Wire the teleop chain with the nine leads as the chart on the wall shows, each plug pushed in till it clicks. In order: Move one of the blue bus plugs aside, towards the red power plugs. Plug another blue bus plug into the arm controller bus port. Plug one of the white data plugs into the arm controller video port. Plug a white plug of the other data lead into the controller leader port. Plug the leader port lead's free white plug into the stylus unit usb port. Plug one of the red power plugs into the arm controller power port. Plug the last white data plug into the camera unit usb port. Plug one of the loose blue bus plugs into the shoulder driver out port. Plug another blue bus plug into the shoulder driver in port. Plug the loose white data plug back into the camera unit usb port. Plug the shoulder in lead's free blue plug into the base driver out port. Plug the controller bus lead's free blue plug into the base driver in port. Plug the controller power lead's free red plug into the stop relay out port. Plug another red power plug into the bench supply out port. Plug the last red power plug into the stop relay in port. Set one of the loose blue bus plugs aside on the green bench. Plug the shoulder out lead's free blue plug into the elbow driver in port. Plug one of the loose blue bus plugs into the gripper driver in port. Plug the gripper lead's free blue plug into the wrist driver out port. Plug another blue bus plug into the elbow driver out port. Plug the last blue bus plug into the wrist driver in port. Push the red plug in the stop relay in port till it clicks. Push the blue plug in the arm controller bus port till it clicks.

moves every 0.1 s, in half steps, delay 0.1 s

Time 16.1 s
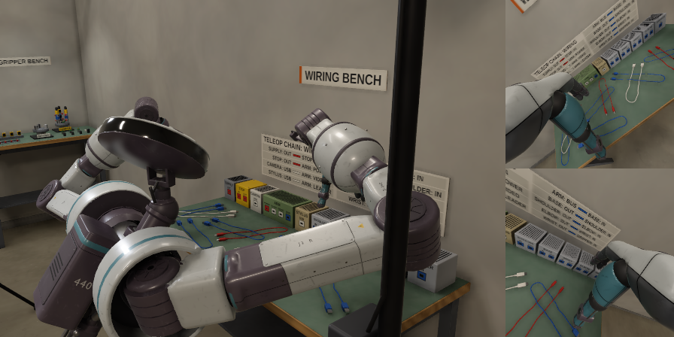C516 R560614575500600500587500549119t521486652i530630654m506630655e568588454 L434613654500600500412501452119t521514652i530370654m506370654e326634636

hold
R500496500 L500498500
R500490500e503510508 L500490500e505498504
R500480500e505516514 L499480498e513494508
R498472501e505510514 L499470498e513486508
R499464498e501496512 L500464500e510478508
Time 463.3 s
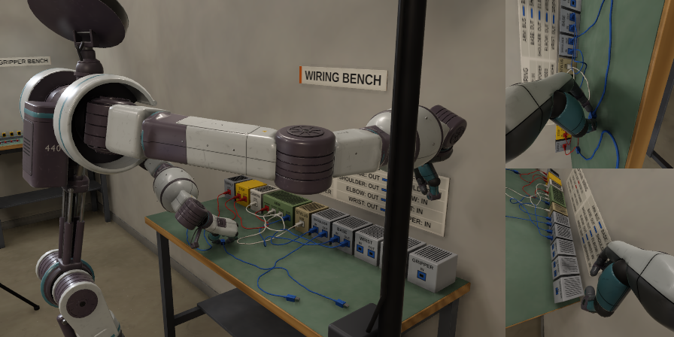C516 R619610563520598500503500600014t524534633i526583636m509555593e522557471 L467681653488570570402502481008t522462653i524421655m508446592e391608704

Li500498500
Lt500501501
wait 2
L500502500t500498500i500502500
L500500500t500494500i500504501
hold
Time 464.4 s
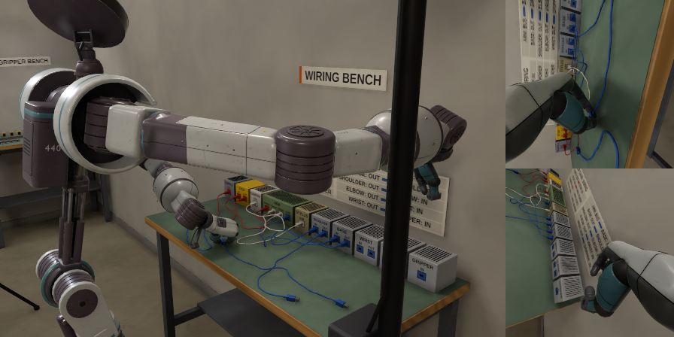C516 R619610563520598500503500600014t524534633i526583636m509555593e522557471 L468681652488570570402502481002t521458654i523424656m509446593e391608704

Lt501489496i502512496m500500496
L497498499t502484495i503515494
L497492499m500500496
L500482500t502487496i502512496m500500496
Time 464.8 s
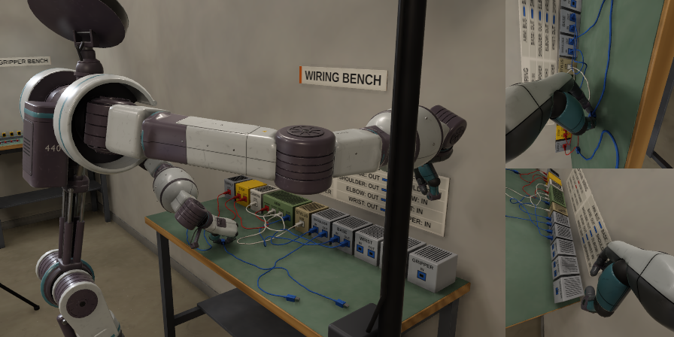C516 R619610563520598500503500600014t524534633i526583636m509555593e522557471 L467681652488571570402502481001t521457653i524427655m509445589e391608704

L503474501t502492498i501507498m500500496
L500472500t501493499i500506499m500500496
L500474500m500500496
L500480500t502493498m500500496
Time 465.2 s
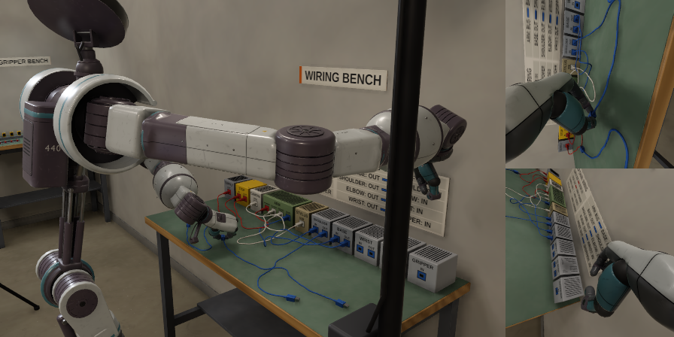C516 R619610563520598500503500600014t524534633i526583636m509555593e522557471 L467676652488571570402502481001t521457653i524425655m509445584e390607705

L500484500m500500497e505490504
L500490500e505492504
hold
hold
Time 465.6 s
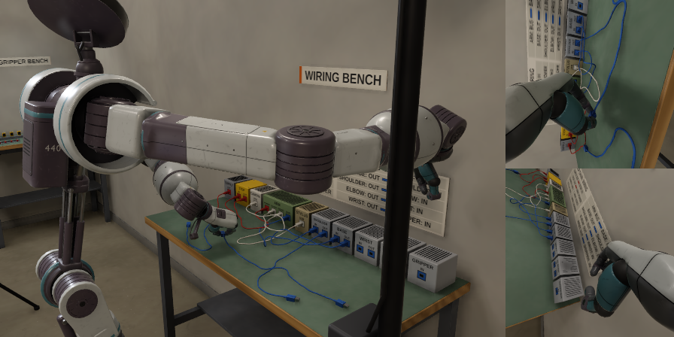C516 R619610563520598500503500600014t524534633i526583636m509555593e522557471 L467673653488571570402502481001t522457653i524425656m509445581e391605706

hold
L515488490500502500500
L530476477500506500500
L550470464500516500500i501508497m500499499e543484488
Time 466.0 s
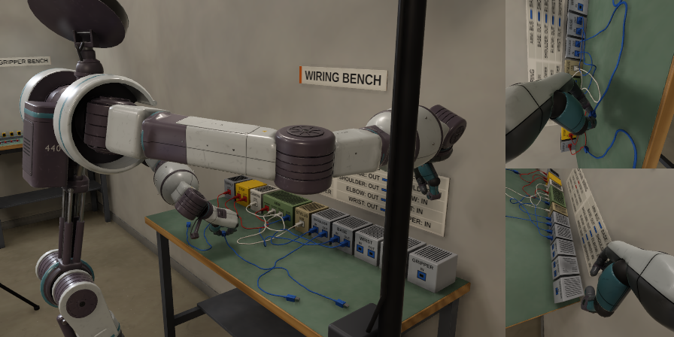C516 R619609564520598500503500600014t524534633i526583636m509555593e522557471 L469671651489571570402502482001t522457653i524425656m509445581e392605705

L563474455500526500500e548476489
L577476446500538500500i501507498e552468491
L582480439500546500500t501492498i501508498e549462494
L587478439500550500500t501490497i501510497m500500499e545458496
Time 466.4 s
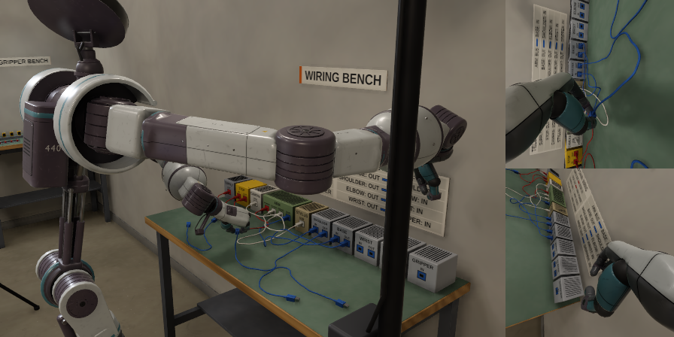C516 R619610563520598500503500600014t524534633i526583636m509555593e522557471 L483666642503570571400502502002t522457653i524426655m509444580e402601703

L588478438499552498500t501489497i502511497e542454498
L589482439497554499500t502487496i502513496e538454499
L592486440497554499500t502486496i502514496e536452500
L596488445497556499500t502485496i502514495e533450499
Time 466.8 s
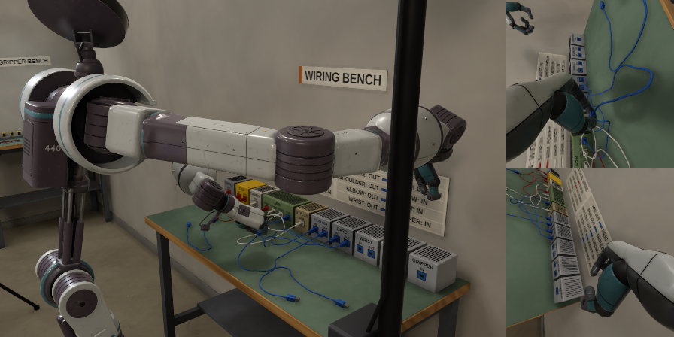C516 R619610563520598500503500600014t524534633i526583636m509555593e522557471 L503662629528569566407501538002t521457653i524426655m509444579e411592702

L594496446497558499500e530450499
L594500450497560499500e531450496
L598504453497562499500e535448491
L600508454497562499500e542446484
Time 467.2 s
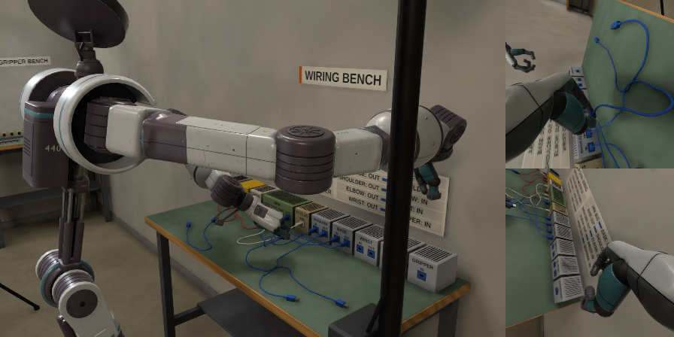C516 R619609563520598500503500600014t524534633i526583636m509555593e522557471 L523661617551569551429501570001t521457653i524426655m509444579e420582700

L600510454496562501500e551444472
L602510455496562501500e564440459
L603510457497560499500
L602508455497552499500
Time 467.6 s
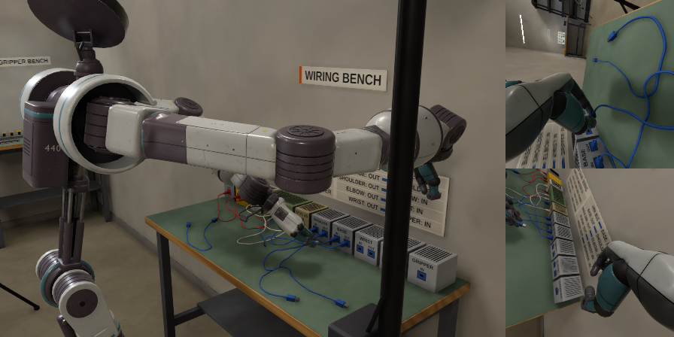C516 R619610563520598500503500600014t524534633i526583636m509555593e522557471 L545663607568569525465501593001t521457653i524426655m509444579e431571694

L604504454498540501500
L603502449498518501500
L602498443500492500500
L595496440500464500500t503486496e553530406
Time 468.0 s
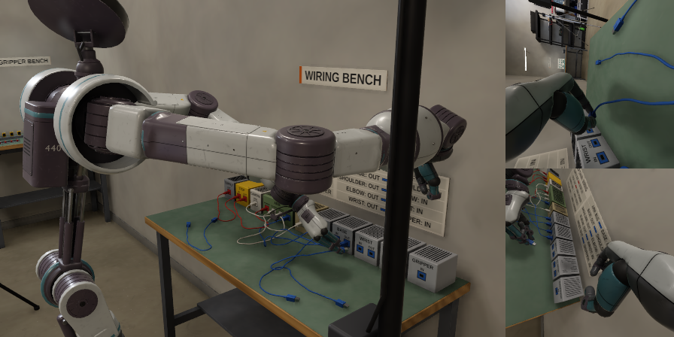C516 R619610564520598500503500600014t524534633i526583636m509555593e522557471 L566664597571569510485502599001t521457653i524426655m509444579e447563677

L590492444501444497500e537562412
L579496456502440499500e522588418
L571500473502444499500e512600422
L555502496502460499500e501586441
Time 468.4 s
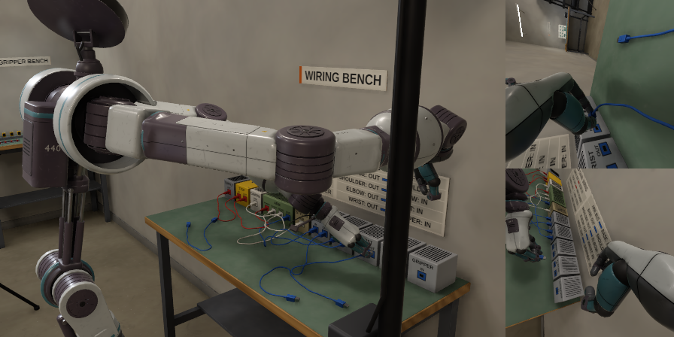C516 R619610563520598500503500600014t524534633i526583636m509555593e522557471 L584663587564569533452501588001t521457653i524426655m509444579e457572658

L538508510501476497500e496566462
L520504515e493538483
Le495520496
L498502504502498499500t504488497i502512497
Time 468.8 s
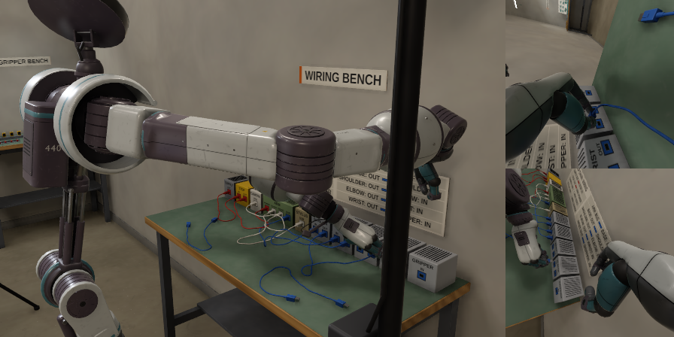C516 R619610563520598500503500600014t524534633i526583636m509555593e522557471 L591664589558569543440502580001t521457653i524426655m509444579e457584649

Lt503492498i501507498
Lt503493498i501506498
Lt502493498
L501502502m500500501
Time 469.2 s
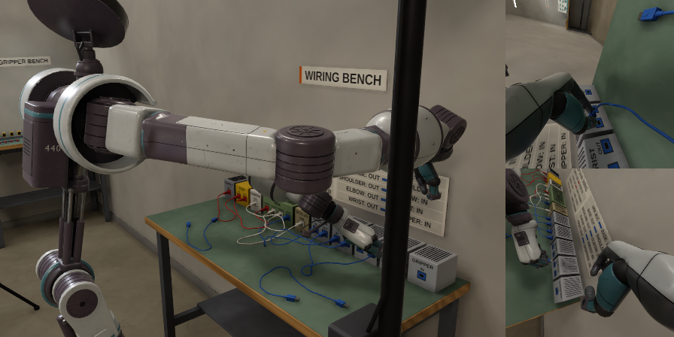C516 R619610563520598500503500600014t524534633i526583636m509555593e522557471 L591664589558569543439501579002t522457653i524426655m509444579e457585649

L506512501497500499500t501493498e496522493
L510526500496500501500e492542484
L510536500495498503500t501492498i501508498e490552478
L512530504t501491497i501509498e490544478
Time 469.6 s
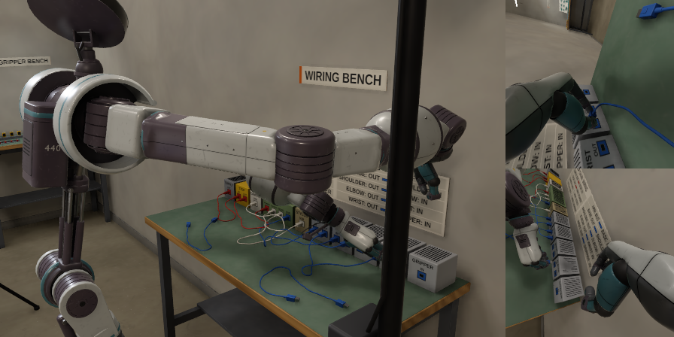C516 R619610563520598500503500600014t524534633i526583636m509555593e522557471 L592667589558570542439502579002t522457653i524425655m509444580e456589647

L513522505t501492498i501508498m500500499e493534478
L512516507t501491498i501509498e495524482
Lt502492498i501508498e496514491
Lt502493498i501507498
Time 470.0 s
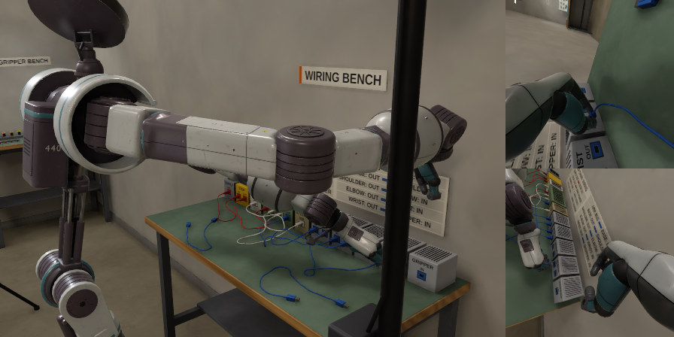C516 R619609563520598500503500600014t524534633i526583636m509555593e522557471 L595672591557571542438502579002t522457653i524426655m509444579e455596643

L500500500
Lm500500501
hold
hold
hold
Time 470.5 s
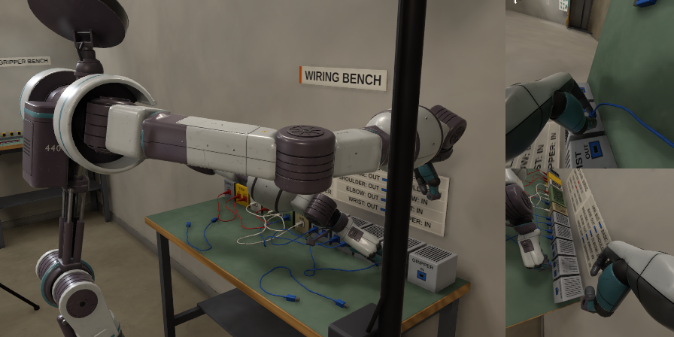C516 R619610563520598500503500600014t524534633i526583636m509555593e522557471 L594672591557571542438503579002t522458653i524426655m509444579e455597642

hold
L501500497498500501500
hold
hold
hold
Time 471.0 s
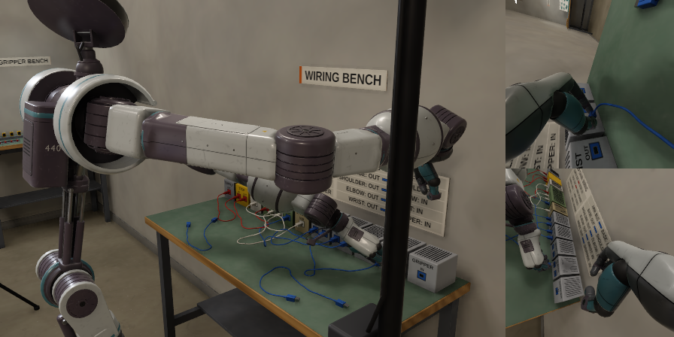C516 R619610563520598500503500600014t524534633i526583636m509555593e522557471 L595672590556571541438503579002t522458653i524426655m509444580e455597642

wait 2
L499500503502500499500
L499500506503500498500e494512502
L502502506e493518500
L503500505e493516497
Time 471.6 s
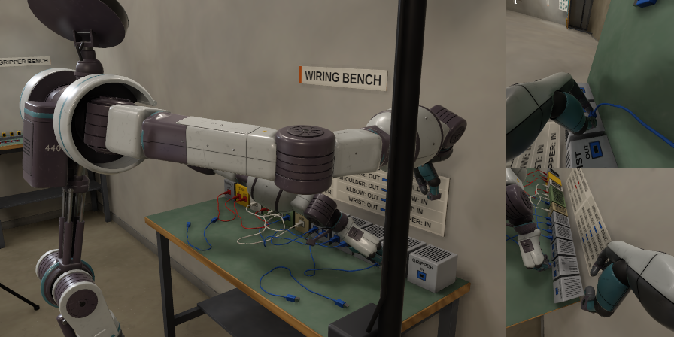C516 R619610563520598500503500600014t524534633i526583636m509555593e522557471 L595672591557571542438502579002t522458653i524426655m509444580e454597642

L505500504e497510495
L506498506
L505502504
L505502504
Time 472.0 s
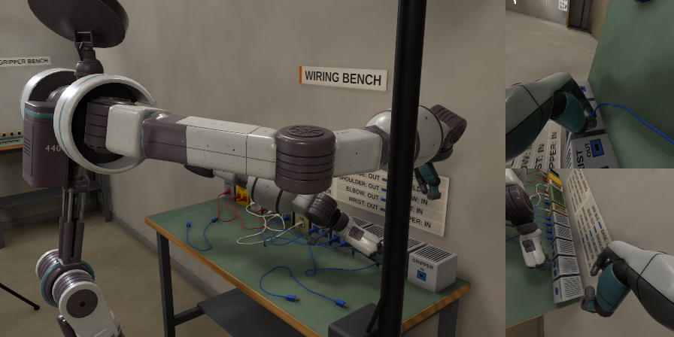C516 R619609563520598500503500600014t524534633i526583636m509555593e522557471 L595672592557570542438502579002t522458653i524426655m509444580e454599642

L507500503
L506500506t500492498
Lt499491498i501508498
L504502507t499490497i502510497m500500499
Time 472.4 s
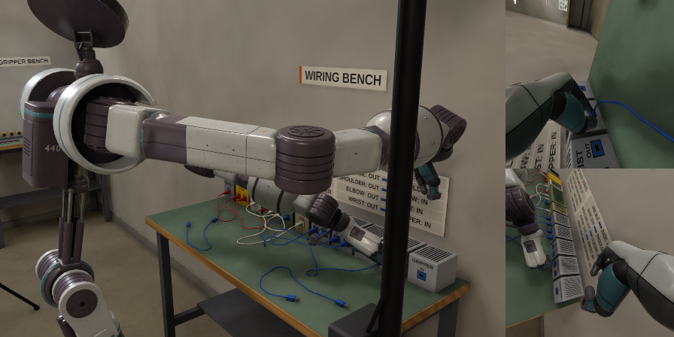C516 R619609563520598500503500600014t524534633i526583636m509555593e522557471 L596672592557570542439502579002t523457653i524426655m509444580e454599641

Lt499488496i502512496
Lt499487496i502514496
Lt499486495i502515495
L504502507
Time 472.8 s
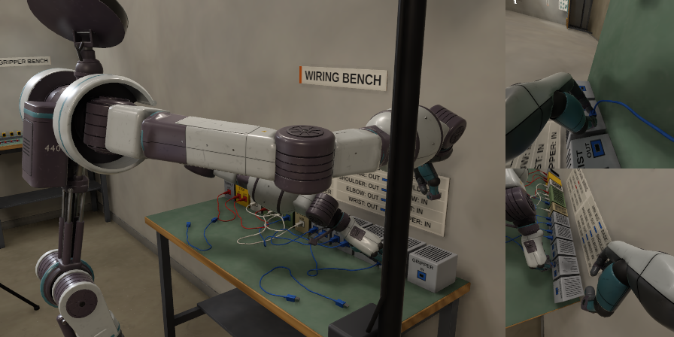C516 R619609563520598500503500600014t524534633i526583636m509555593e522557471 L596672592557570542439503579001t523456653i524425655m509444579e454599641

L506502508e498506497
L507502510t499487496e497510495
L508504512e496512493
L508502512502500499500e498508494
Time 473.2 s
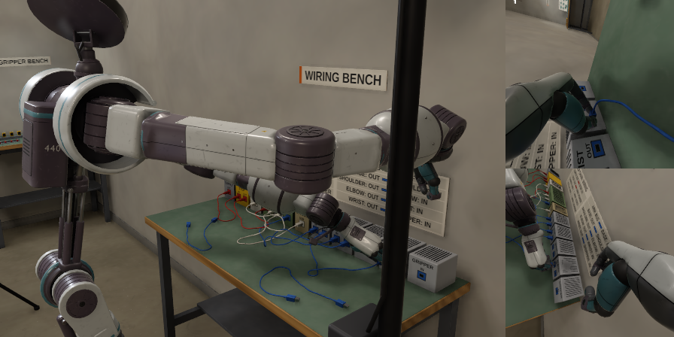C516 R619609563520598500503500600014t524534633i526583636m509555593e522557471 L597672592557570542439503579001t523456653i524426655m509444579e454600640

Le498504497
hold
hold
L500508507
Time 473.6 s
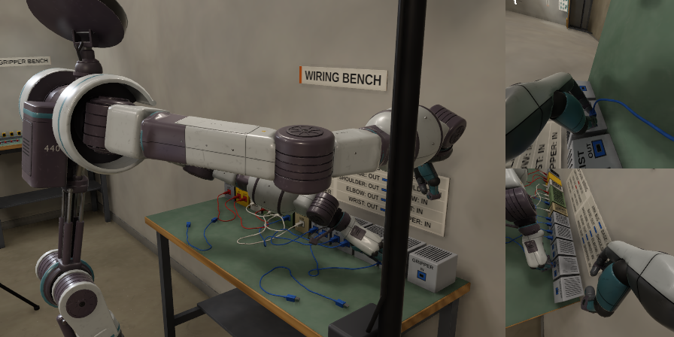C516 R619609563520598500503500600014t524534633i526583636m509555593e522557471 L597671592557570542439502579001t524456653i524426655m509444579e453601639

L493508504
L489508502
L490502500
L493498497t500488496i502513496
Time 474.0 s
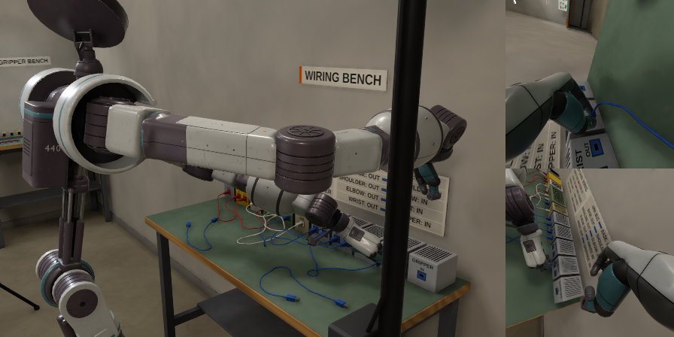C516 R619610564520598500503500600014t524534633i526583636m509555593e522557471 L596673592557570543439502579001t521456653i524426655m509444579e452603641

Lt501492498i502508498
Lt501494498i501507498
hold
Lm500500501
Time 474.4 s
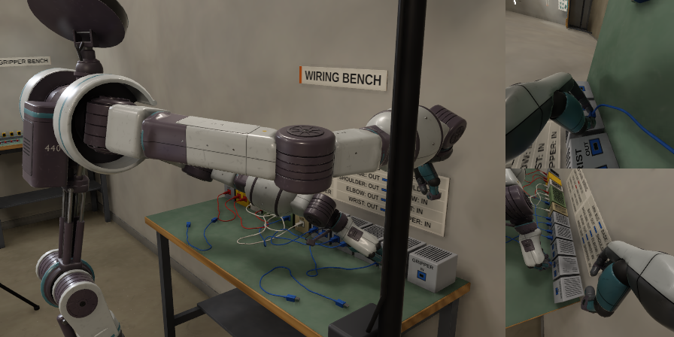C516 R619610563520598500503500600014t524534633i526583636m509555593e522557471 L595672592557570543439502579002t520457653i524426655m509444579e452603641

L499498496t502493498
L497496492499502498500
L498496494
L503498501
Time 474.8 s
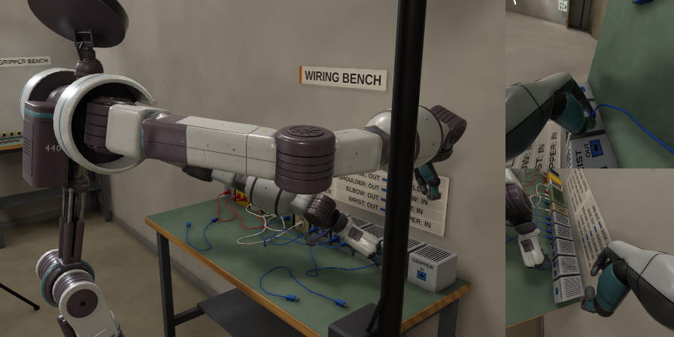C516 R619610563520598500503500600014t524534633i526583636m509555593e522557471 L595672591558570542439503579002t520457653i524426655m509444579e452603641

L505500504
L506500506
L505500504
L507500503
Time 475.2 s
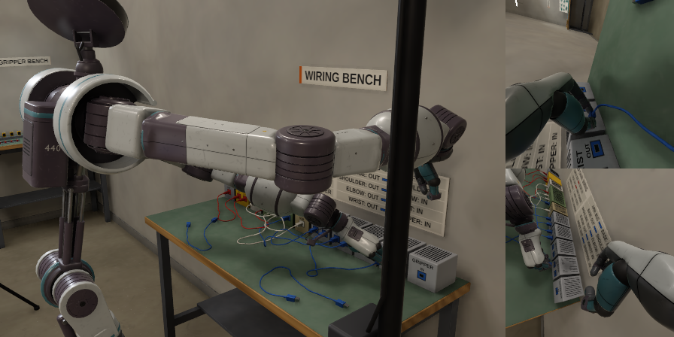C516 R619610563520598500503500600014t524534633i526583636m509555593e522557471 L595672592558570542439503579002t520457653i524426655m509444580e452603641

L505500504
L506500506
Lt502492498
Lt502491498i501508498
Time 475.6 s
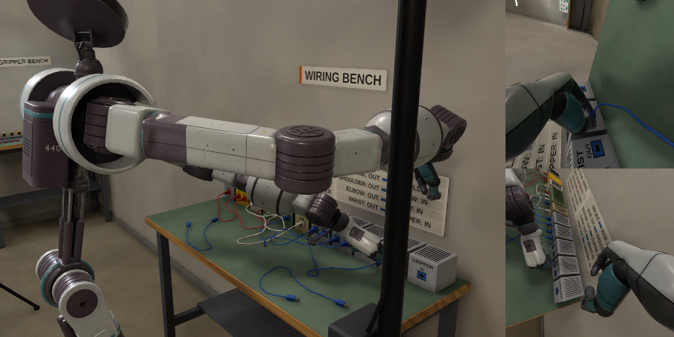C516 R619610563520598500503500600014t524534633i526583636m509555593e522557471 L596672592558570542439503579002t521457653i524426655m509444580e452602641

Lt502489497i502510497m500500499
Lt502488497i502511497
Lt501486496i502514496
L504502507t501485496
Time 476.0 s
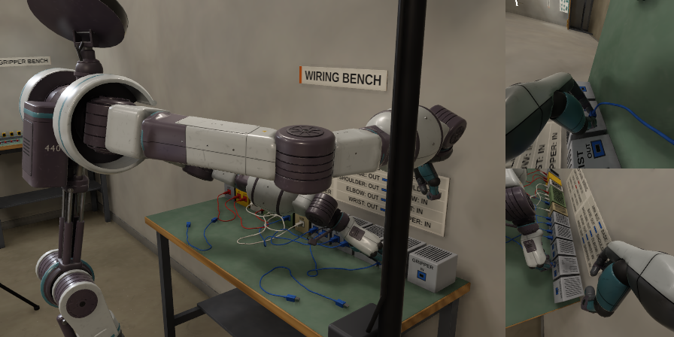C516 R619609563520598500503500600014t524534633i526583636m509555593e522557471 L596672592558570542439503579001t522457653i524426655m509444579e453602640

Lt501486496
L507502507
L506500506t502487496i502513496
L504500507t501486496i502515495
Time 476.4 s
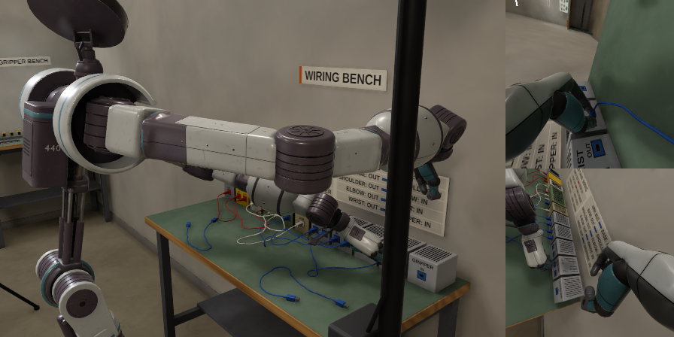C516 R619610563520598500503500600014t524534633i526583636m509555593e522557471 L597672592558570542439503579001t522456653i524426655m509444579e453602640

hold
hold
hold
L495504503
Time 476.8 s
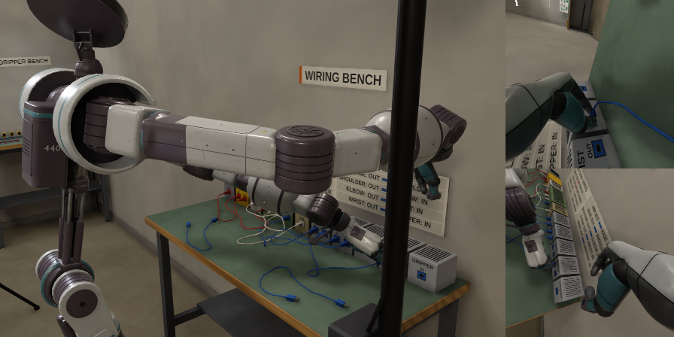C516 R619609563520598500503500600014t524534633i526583636m509555593e522557471 L597672592558570542439503580001t523457653i524426655m509444579e453602640

L487504499
L485508496502498499500
L486508493t502490497i502510497
L491508494t502493498i501506498
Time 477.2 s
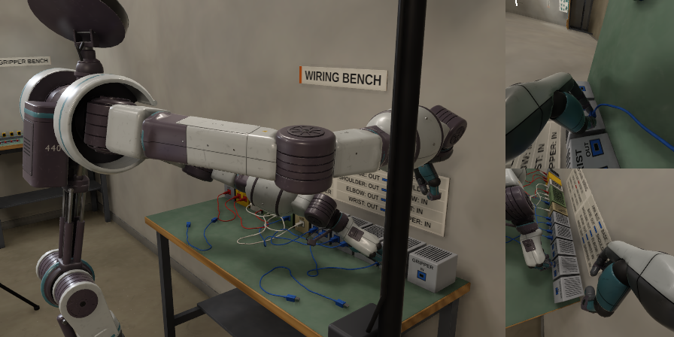C516 R619610564520598500503500600014t524534633i526583636m509555593e522557471 L595672592558569542439503579001t521457653i524426655m509444579e452603641

hold
Lm500500501
hold
hold
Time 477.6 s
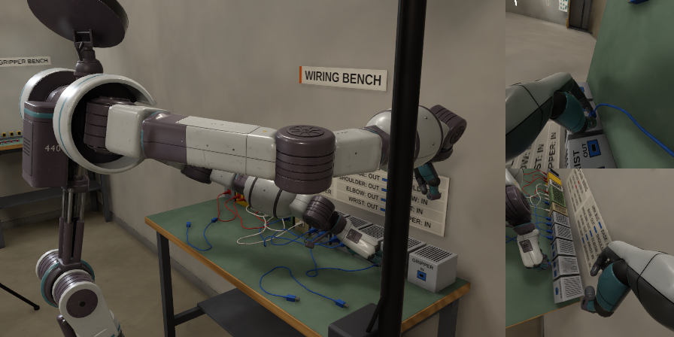C516 R619610563520598500503500600014t524534633i526583636m509555593e522557471 L594673591558569543439503579002t521457653i524425655m509444579e451605641

L499496498499502503500
L501494497498504504500
L504494499i501508498
L506500501i501507498
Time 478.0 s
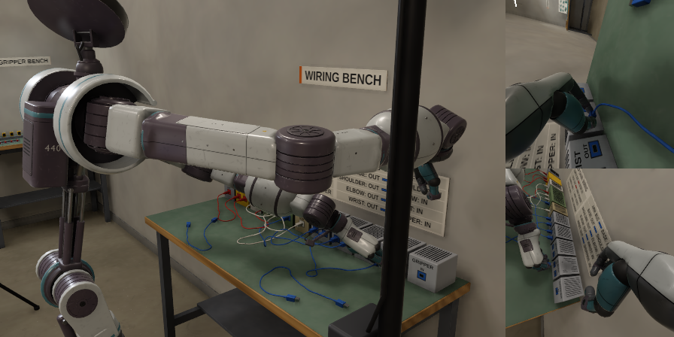C516 R619609563520598500503500600014t524534633i526583636m509555593e522557471 L594673591558570541440503580002t521457653i524425655m509444579e452603642

L507500503
L506500506
L506500506
L505500504
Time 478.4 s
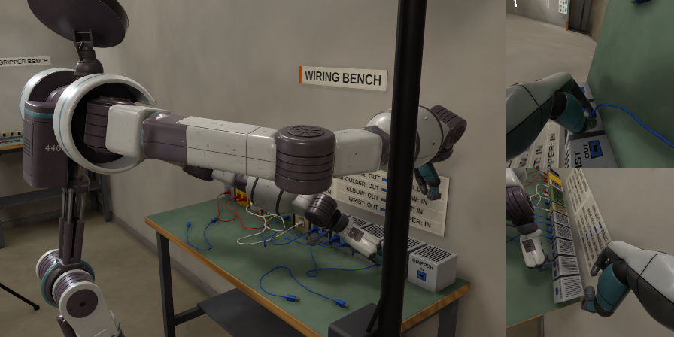C516 R619610563520598500503500600014t524534633i526583636m509555593e522557471 L595673592558571541440503580002t521457653i524425655m509444579e452602641

L505500504
L505500504
hold
L502500503
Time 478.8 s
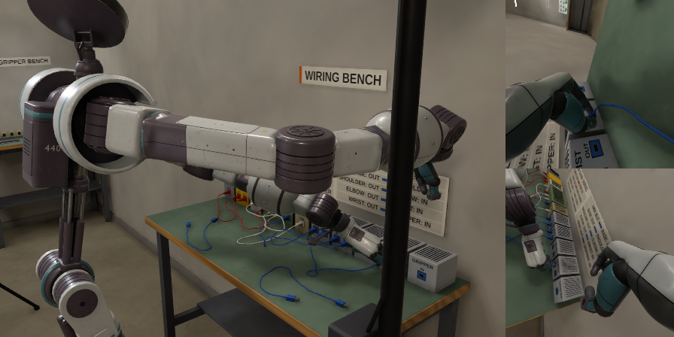C516 R619610563520598500503500600014t524534633i526583636m509555593e522557471 L596673592558571541440503580002t522457653i524426655m509444579e453602640

hold
Lt501492498
Lt501490497i501509498
Lt502487496i502512497
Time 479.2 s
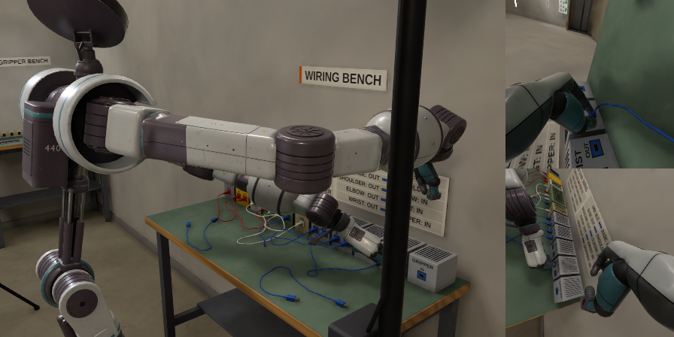C516 R619610563520598500503500600014t524534633i526583636m509555593e522557471 L596673592558571541440503580002t522457653i524426655m509444579e453602640

L502502503t502480493i503519494
L506502506t503473490i504526490
L507502507t504472489i505527489
L510502508m500500499
